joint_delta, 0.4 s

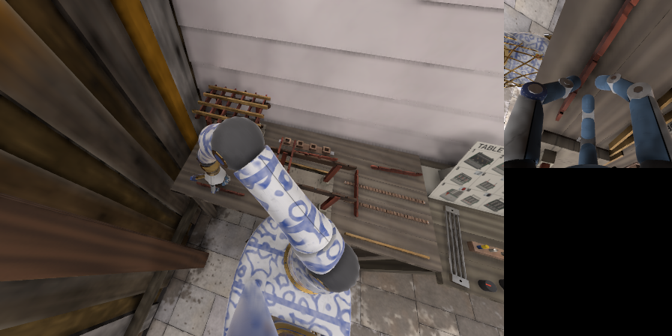R joints -65 49 -3 100 4 31 57, 279 419 61, 0 -1 -100, 100 4 0, 22, tips 0 -19 146, 17 10 146, -16 10 146. Torso joints 578. Base. Camera 3 171 825, 47 14 -87, 29 -96 0

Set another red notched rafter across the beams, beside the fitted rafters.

R501504502501500491498501t500500500i500500500m500500500 B500500500
